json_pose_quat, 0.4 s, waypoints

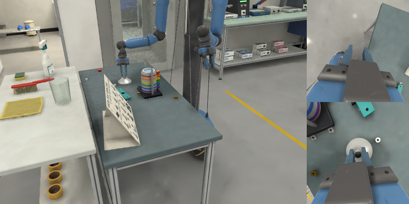R 394 -416 78, 37 23 -90, 54 -84 0, 24. L 486 255 254, 29 33 -90, 74 -67 -1, 34. Base. Camera 1976 510 822, -80 -35 -48, -39 92 -2
{"right": {"position": [0.394, -0.416, 0.078], "rotation": [0.061, -0.935, -0.274, -0.216], "gripper": 0.024}, "left": {"position": [0.486, 0.255, 0.254], "rotation": [0.094, -0.891, -0.395, -0.205], "gripper": 0.034}, "base": [0.000, 0.000, 0.000]}

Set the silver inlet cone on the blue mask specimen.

{"right": {"position": [0.403, -0.413, 0.118], "rotation": [0.063, -0.935, -0.275, -0.212], "gripper": 0.021}, "left": {"rotation": [0.092, -0.892, -0.395, -0.200]}}
